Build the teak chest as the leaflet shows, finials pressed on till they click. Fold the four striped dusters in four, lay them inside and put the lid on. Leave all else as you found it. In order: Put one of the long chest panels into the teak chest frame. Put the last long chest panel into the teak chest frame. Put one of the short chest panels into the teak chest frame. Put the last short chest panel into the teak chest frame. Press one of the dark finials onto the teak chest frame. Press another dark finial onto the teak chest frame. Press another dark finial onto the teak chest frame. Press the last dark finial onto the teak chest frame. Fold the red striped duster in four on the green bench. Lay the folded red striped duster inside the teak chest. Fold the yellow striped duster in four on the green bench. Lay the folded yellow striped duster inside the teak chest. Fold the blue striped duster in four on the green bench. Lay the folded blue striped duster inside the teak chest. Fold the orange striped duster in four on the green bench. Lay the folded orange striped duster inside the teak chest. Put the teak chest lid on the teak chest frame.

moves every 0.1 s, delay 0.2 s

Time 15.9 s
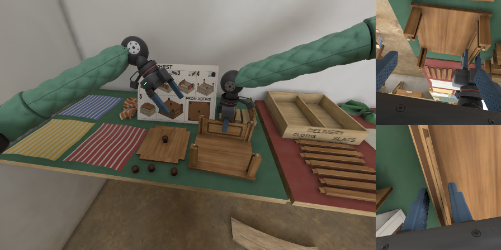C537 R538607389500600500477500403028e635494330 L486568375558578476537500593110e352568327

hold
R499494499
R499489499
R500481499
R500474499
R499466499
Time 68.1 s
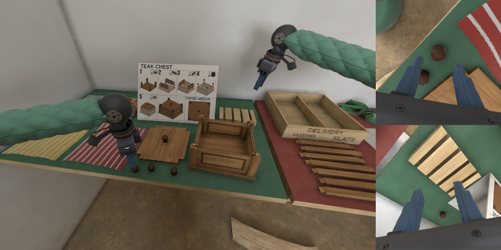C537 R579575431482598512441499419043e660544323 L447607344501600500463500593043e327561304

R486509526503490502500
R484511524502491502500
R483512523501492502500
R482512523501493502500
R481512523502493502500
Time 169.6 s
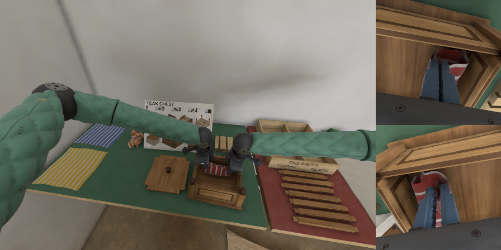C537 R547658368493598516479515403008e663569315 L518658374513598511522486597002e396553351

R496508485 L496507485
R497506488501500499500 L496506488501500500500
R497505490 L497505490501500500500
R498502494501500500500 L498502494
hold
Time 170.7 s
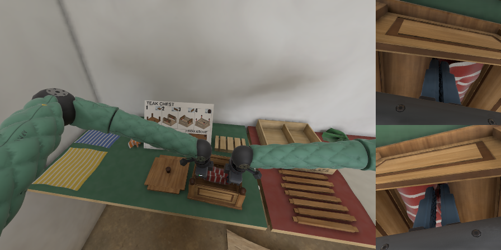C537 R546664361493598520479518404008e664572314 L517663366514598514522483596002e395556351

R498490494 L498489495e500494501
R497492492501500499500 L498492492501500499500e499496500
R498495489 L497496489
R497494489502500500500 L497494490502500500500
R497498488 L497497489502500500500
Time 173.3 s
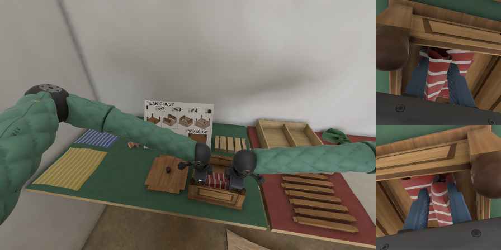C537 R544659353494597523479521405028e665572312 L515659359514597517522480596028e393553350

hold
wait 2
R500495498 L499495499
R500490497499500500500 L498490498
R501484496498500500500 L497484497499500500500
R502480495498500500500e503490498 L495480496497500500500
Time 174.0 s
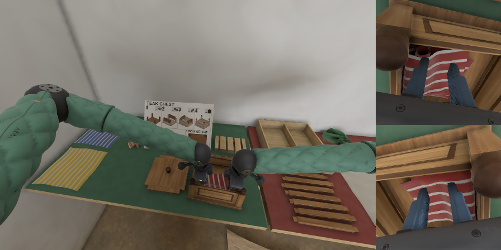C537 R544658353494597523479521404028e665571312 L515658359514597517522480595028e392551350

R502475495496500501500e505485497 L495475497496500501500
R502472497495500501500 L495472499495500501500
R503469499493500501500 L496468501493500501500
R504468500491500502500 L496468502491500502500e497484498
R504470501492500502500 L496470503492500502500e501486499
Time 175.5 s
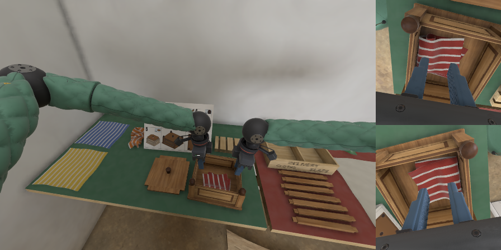C537 R548633352490599503479501402028e670560308 L511633360510599498522500597028e386538347

R499497500 L477498503501499502511
R499498500 L469499504501499502500e481497491
R499499501 L462499505500498503508e478496489
R498500501 L456499506500498503500e472498486
R498500502500500499500 L453498508501498503509e470497484
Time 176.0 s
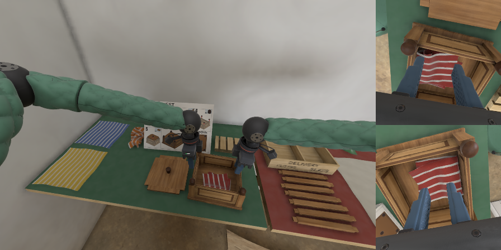C537 R548632353490599503479500402025e670559308 L497632362506600498520501598049e376535342

R498502502 L451499507501498504500e470499483
R499501503500500499500 L451499507501498504506e470500482
R499501503500500499500 L450500508e470499480
R499502503500500498497 L451502508500499502504
R498502504 L451504508
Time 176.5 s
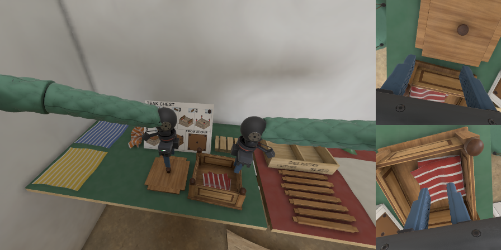C537 R548634355492600502479500402025e669560310 L472633367501600500517500599064e358532331

R498502505500500498500 L451505509500500501505e471506478
R498502505 L452505509e473505478
R499502505499500498500 L451505509500500500505e474505477
R499502505 L452505508e475507477
R498503507500500498500 L451504508501500500504e477507477
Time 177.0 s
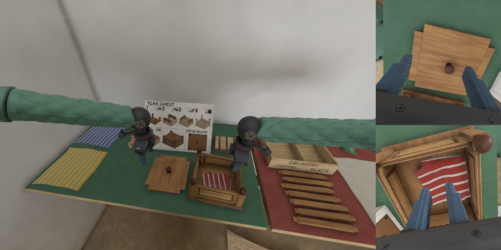C537 R547636358495600501479500402022e667561313 L446636373500600499517501599078e342534318

R498503506500500498500 L453504508e480507479
R498503506500500498497 L452505508500500501505e483507481
R498503507500500498500 L452505508e485507482
R498503507500500498500 L451505509500500500505e485507481
R498503505500500498500 L452504508e486507482
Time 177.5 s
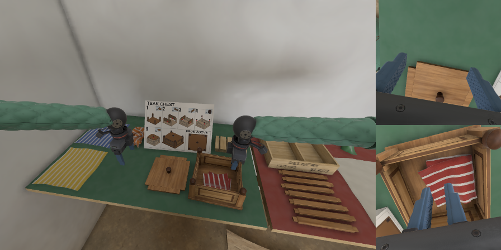C537 R547638363498600501479500402019e664561317 L420639378500600500517500599087e329536304

R499503505500500498500 L452504508501500500505e488507484
R499502505500500498500 L453505508
R499502504 L452506508500500501503
R499502504500500499500 L456506508
R499502504499500499497 L463508507e497507496
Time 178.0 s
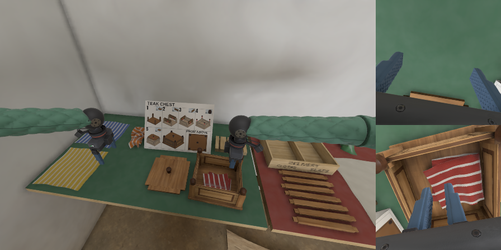C537 R547640366501600500479501402019e662562321 L394643383500600500517500599100e320540291

R499502504499500498500 L469512505e499506499
R500501503 L474515504e500508501
R500501503 L476518503e501511503
R500500502 L477519502e501511503
R500500501500500499500 L477521502e502512505
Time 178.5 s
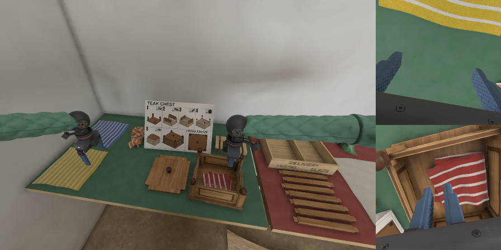C537 R546642368504600499479500402016e660563323 L377650387500600499517501599100e318543287

R500500501 L478521502e502513505
R500500502 L479518503e503510506
L482515502
R501500501 L488510502
R501499500500500499500 L493506500
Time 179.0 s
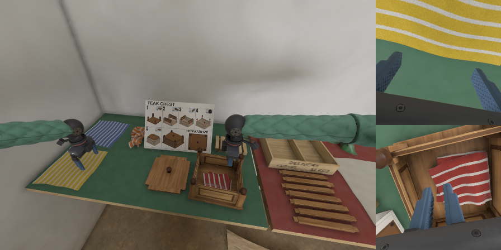C537 R546642370505600499479500402016e659562324 L366660388500600499517501599100e317546286

L497502499
hold
hold
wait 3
R502500500 L502498499
hold
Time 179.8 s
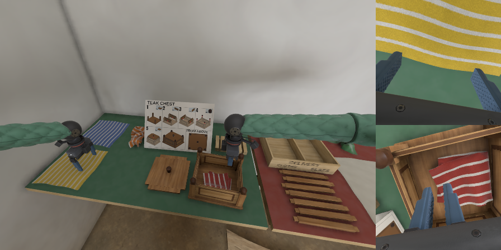C537 R546642370506600499479500402016e659563324 L363663389500600500517500599100e317548286

L502498499
hold
hold
R500502499
R500506499e495502505
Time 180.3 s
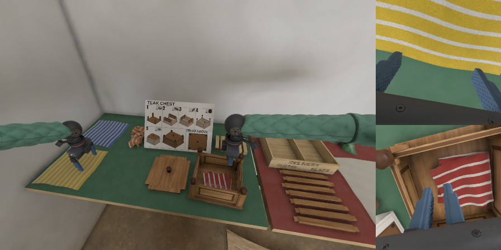C537 R546642370506600499479500402016e659563324 L364663389500600500517500599100e317548286

R500513500e496503505
R500517501
R500522500
R500523500
R500524501
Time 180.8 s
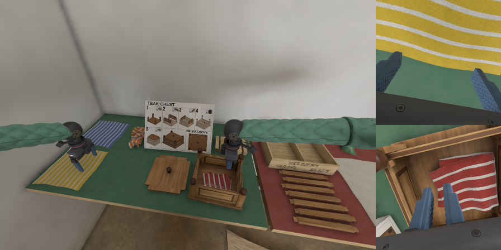C537 R546651370506600499479500402016e657566325 L364664389500600500517500599100e317549287

R500524500
R500523500
R501520501
R500515500e492506507
R500511500
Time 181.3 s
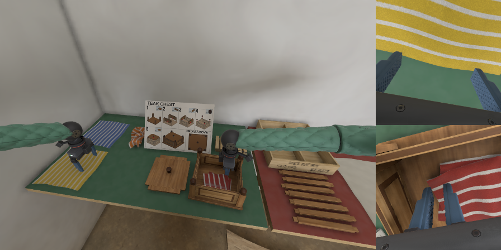C537 R546664371506600499479500402016e655572327 L364664389500600500517500599100e317549286

R501508500
R501507499
R500507499
R500507499
R501506499
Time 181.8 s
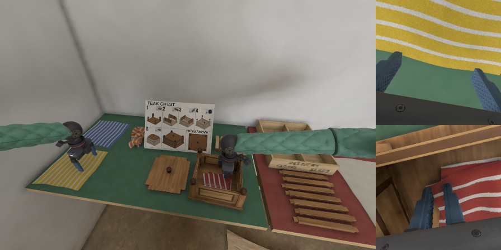C537 R546670372506600499479500402016e654574327 L364664389500600500517500599100e317548286

R501505499
hold
R501500499
hold
hold
R503500498
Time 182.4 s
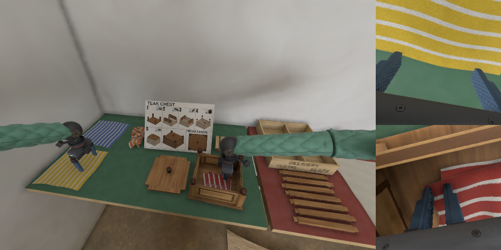C537 R546672372505600499479500402016e654575328 L364664389500600500517500599100e317549287

R505500496
R506500495
R506500495
R506501495
R506501496
R507500496
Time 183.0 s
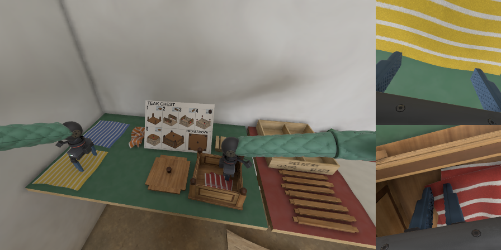C537 R548672370505600499479500402016e656575325 L364664389500600500517500599100e317548287

R507500495
R505495496
R503490497
R501486499
R500484499
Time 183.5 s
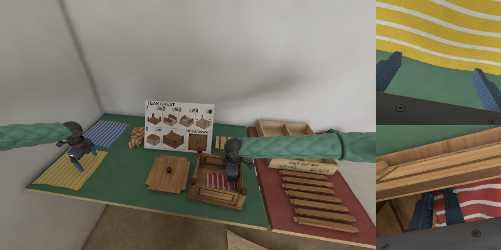C537 R550671369505600499479500402016e658574323 L364664389500600500517500599100e317548287

R500482499
R500481498500500500504e499493503
R500477496e501490502
R500472494500500500508e501489501
R500465493e502487500
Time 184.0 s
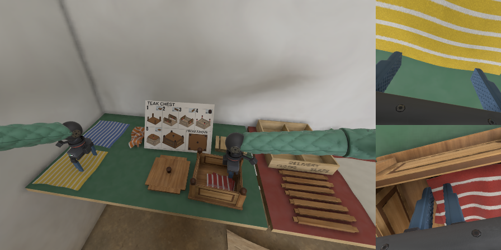C537 R550662368505600499479500402020e659569322 L364664389500600500517500599100e317548286

R499461492500500500503
R499462492
R499463493
R500469494
R499475495500500500503
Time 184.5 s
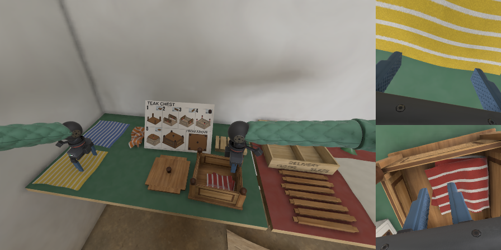C537 R549643365505600500479501402027e662562320 L364664389500600500517500599100e317548287

R500483496
R500489498
R500493498
hold
R501499499
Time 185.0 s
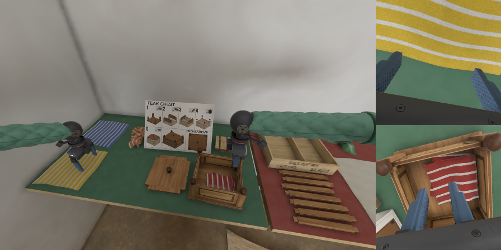C537 R549633363505600499479501402030e663559319 L364664389500600500517500599100e317548287

hold
hold
L500502499
L500506499
L500512499500499500500
L499516500
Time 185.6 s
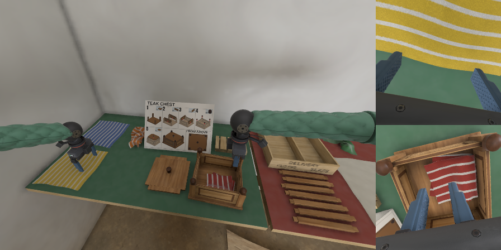C537 R549633363505600499479501402030e663559319 L364665389500600500517501599100e317549287

L499516500
L499514499
L499509499501500500500
L500506499
L501505498
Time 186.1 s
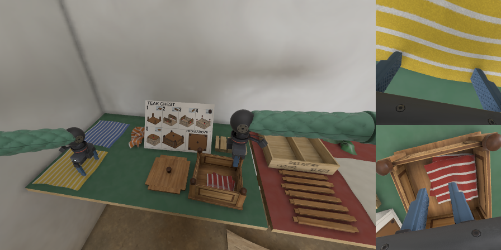C537 R549633363505600499479500402030e663559319 L363674389500600500516500599100e318553289

L501504499
L500502499
hold
hold
hold
R499499500500501500500 L504499499
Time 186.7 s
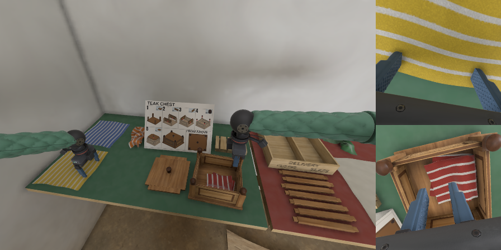C537 R549633363505600499479500402030e663559319 L363676389500600500516500599100e318555289

R497499501500502500500 L509499498
R495498502500503500500 L516499497e507501512
R494498503500505501503e492499510 L522499496e509500514
R492499504501507501500 L528499495e509501515
R490499505501508500500 L530499495e510503516
R487499506500509500500 L531499495e511504517
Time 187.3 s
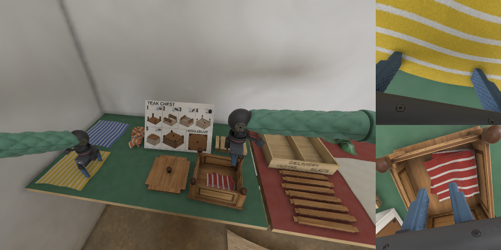C537 R546632365505600499473500404030e661559322 L370676388500600500516500599100e320553292

R484498508500510501500 L531499495e511502517
R483500509501512501500 L531499494
R482499509501513501500 L531499494500500499500
R481497509501513501500 L530498495
R481499509501513501504 L529498494
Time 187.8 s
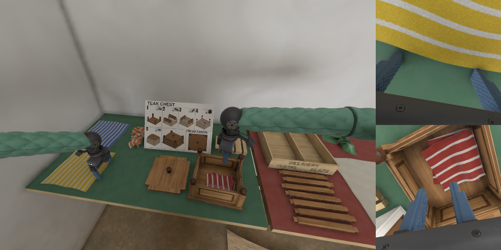C537 R538633369504600499454501411033e654560330 L387676385500600500516500599100e324553298

R481499510501513501500 L529498494e513502518
R481498509501513501505 L530498495e515502520
R481498510501513501500 L531498495e516502521
R482499510500513501500e479504517 L531499494
R482499509500513501500 L530498495
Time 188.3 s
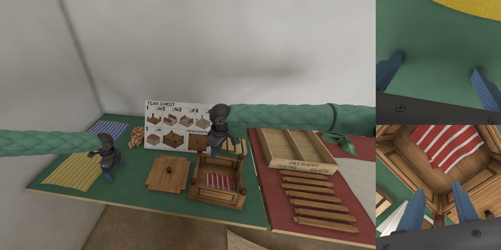C537 R527633375502600500434501425038e645563338 L403676383500600500516500599100e329554305

R503498497500498500500 L500501500
hold
hold
hold
hold
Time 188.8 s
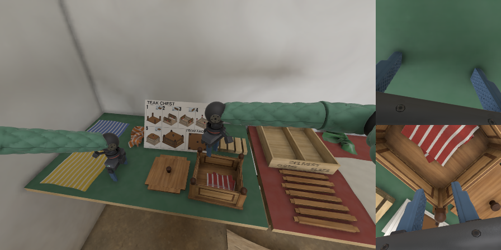C537 R525632376502600499429501429038e644562339 L406675382500600500516500599100e330553306

L500495499500500500495
L499490499500500501483
R501498498 L498483499
L496478499500500500477
L485481501
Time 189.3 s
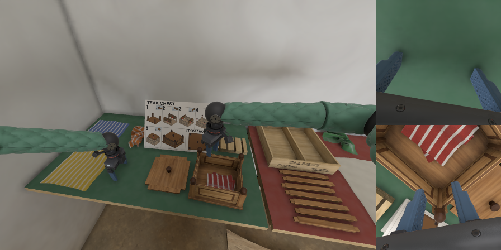C537 R525632376502600499429501429038e644562338 L406673382500600500516500599083e329551304

L473490503500500500481e495497493
L461496505e493498490
L456497506500500500485
L457498506
L462500504
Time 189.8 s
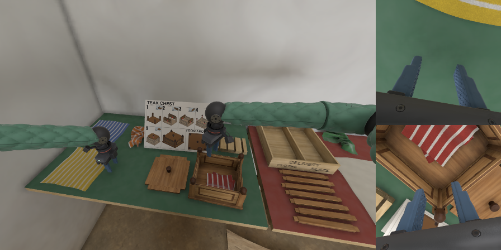C537 R525632376502600499429501429038e644562339 L393666384500600500516500599036e323548296

L473506502
L485511501e504508507
L493511501e506506510
L498509501500500501497
L500508499
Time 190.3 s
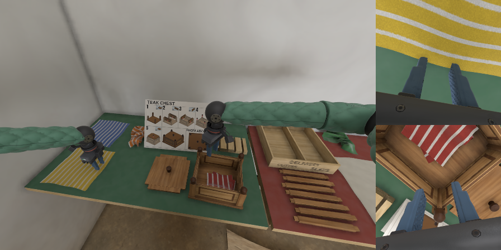C537 R525632376502600499429501429038e644562339 L378671386500600500516500599032e321550293

L500506499
L501505499
L501504499
hold
hold
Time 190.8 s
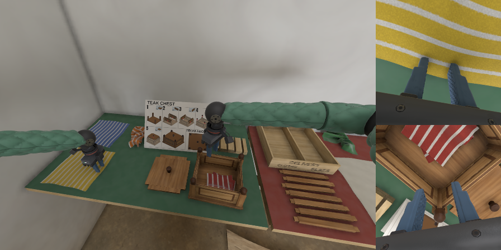C537 R525632376502600499430501429038e644562339 L377675387499600500516501599029e322552294

L501500499500500500490
L501500499500500500490
L501500499500500500490
hold
L501500498500500500493
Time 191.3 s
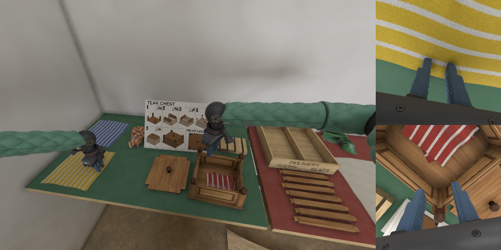C537 R525632376502600499429501429038e644562339 L377675387500600500516500599019e322553294

hold
L500500498500500500495
hold
L501500499500500500495
hold
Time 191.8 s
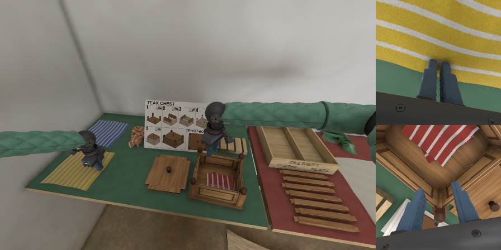C537 R525632376502600499430501429038e644562339 L377675387500600500516500599006e321553294

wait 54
R500499499 L502498498
R499499500501501500500 L505495497
R498498500 L511494497
R498498500500502500500 L517495496
R497499501500503500500 L523497495e510499516
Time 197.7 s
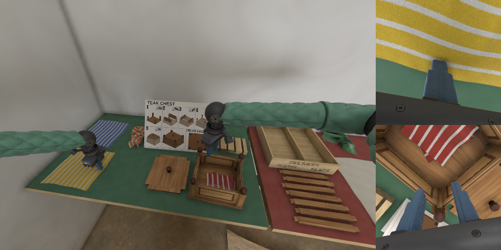C537 R525632376502600500429501430038e644562339 L378674386500600500516500599000e322552294

R496499502500504500500 L528498495
R495499503500504501500 L531498495
R494498503500505501503 L532499494
R492498503500506500500 L532499494
R491498504501506500500 L531498495e514503519
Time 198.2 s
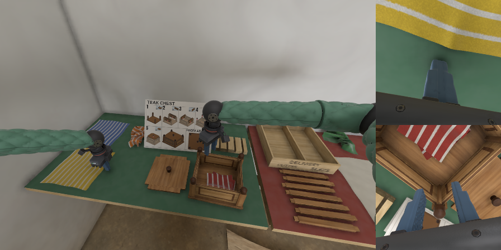C537 R522632378501600499425501434038e641562341 L392673384500600500516500599000e325551299

R491499504501506501500 L531498495e515502520
R491499504500507501500 L532498494e516502521
R491499504500507500500 L532499494
R491497505501507500500 L532498495
R492498504501506501500 L532499495
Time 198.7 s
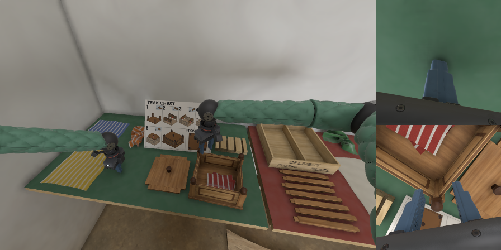C537 R517631380501600499417500444041e637563345 L409673381500600500516500599000e331551307

R492499503500505501500 L531499494
R494499502500504500500 L531498494e518503520
R495498502500504500500e491500506 L531499494
R496498501500503500500 L529499495
R497498501501502500500 L525498496
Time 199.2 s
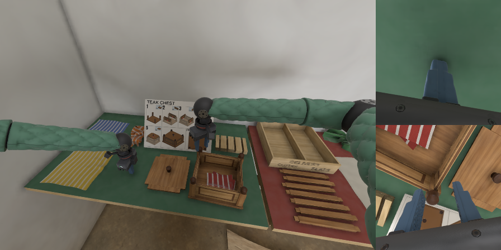C537 R513630383500600500412500453041e633563347 L426673379500600500516500599000e339551316

R498500500501502500500 L519500496
R498498500 L512498497
R498498499500501500500 L506498498
hold
R500499499
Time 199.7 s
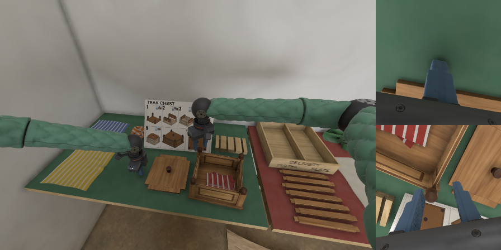C537 R511631384500600501410500456041e632564347 L436673377500600500516500599000e343553320

hold
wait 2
L499499498
hold
hold
L500499499
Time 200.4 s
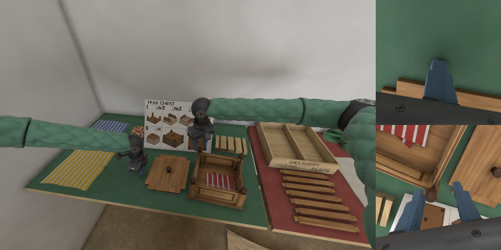C537 R511631384500600500410500456041e632564348 L436674377500600500516500599000e343553320

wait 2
L499495499500500500506
L497491500500500500509
L494485500
L490483500500500500507
L480485501
L471490503500500500507
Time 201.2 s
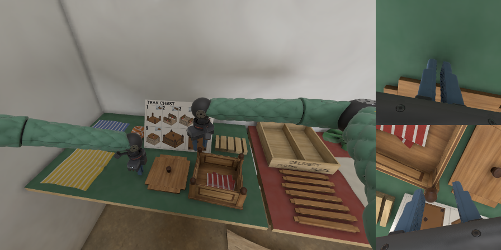C537 R511631384500600500410500456041e632564347 L434670377500600500516500599015e341550317

L462494505e485498484
L456498506501500500507e485499483
L453499506e484502481
L453499506500500500508e486503483
L452498507e487503483
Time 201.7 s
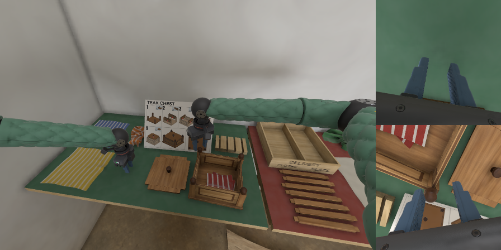C537 R511631384500600500410500456041e632564348 L415666380500600500516500599029e331548306

L454498506500500500507e489502485
L455500505e490506486
L457496507500500501504e491502487
L463501504e496505494
L470504503e498507497
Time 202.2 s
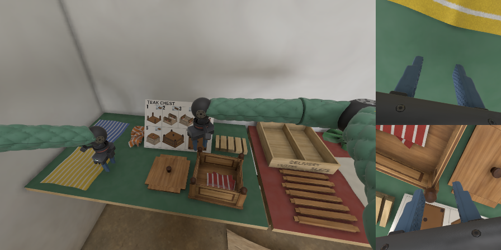C537 R511632384500600501410501456041e632564348 L390667384500600500516500599048e322549295

L480507503e501508502
L487510502e504507506
L494509500
L498508499
L500506499
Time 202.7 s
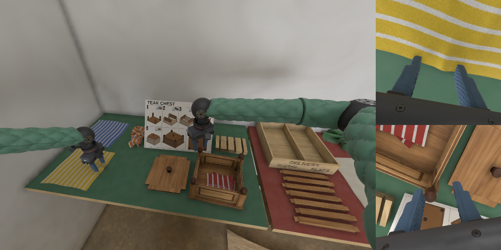C537 R511631384500600500410501456041e632564348 L377671386500600500516500599048e321550292

L501506499
L501505499
L501504499
hold
L501501499
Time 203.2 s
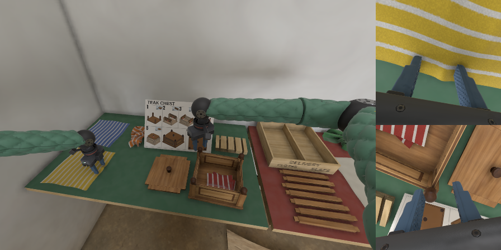C537 R511631384500600500410501456041e632564348 L377675386500600500516500599048e321552293

hold
hold
L501501499500500500492
hold
L501501499500500500492
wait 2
